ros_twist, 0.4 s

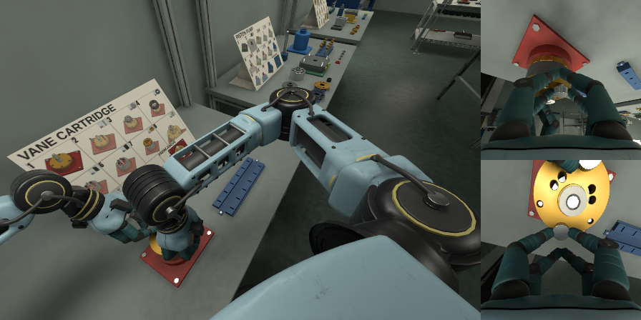R 301 -27 114, 0 0 -100, 68 -73 0, 17, tips 19 -16 130, 19 17 130, -19 6 130, -19 -4 131. L 402 38 104, -20 -42 -89, 90 -44 0, 0, tips 19 3 130, 19 -7 131, -19 -17 130, -19 17 131. Base. Camera 117 -45 574, 53 -38 -76, -58 -81 0

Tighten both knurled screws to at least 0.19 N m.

right_twist: {linear: {x: 0.000, y: 0.000, z: 0.000}, angular: {x: 0.00, y: 0.00, z: 0.00}}
right_gripper: {position: 0.002}
right_thumb: {thumb_x: 0.000, thumb_y: 0.000, thumb_z: 0.000}
right_index: {index_x: 0.000, index_y: 0.000, index_z: 0.000}
right_middle: {middle_x: 0.000, middle_y: 0.000, middle_z: 0.000}
right_ring: {ring_x: 0.000, ring_y: 0.000, ring_z: 0.000}
left_twist: {linear: {x: 0.010, y: -0.007, z: 0.000}, angular: {x: 0.00, y: 0.00, z: -0.61}}
left_gripper: {position: 0.000}
left_thumb: {thumb_x: 0.000, thumb_y: 0.000, thumb_z: 0.000}
left_index: {index_x: 0.000, index_y: 0.000, index_z: 0.000}
left_middle: {middle_x: 0.000, middle_y: 0.000, middle_z: 0.000}
left_ring: {ring_x: 0.000, ring_y: 0.000, ring_z: 0.000}
cmd_vel: {linear: {x: 0.000, y: 0.000}, angular: {z: 0.000}}
